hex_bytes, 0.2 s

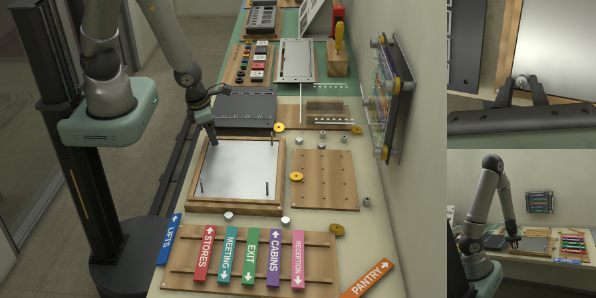R -82 742 1081, 23 97 3, 12 0 -99, 27. Base. Camera 786, -4 59 81, 100 7 0

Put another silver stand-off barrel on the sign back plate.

837800731800800800C53800800800
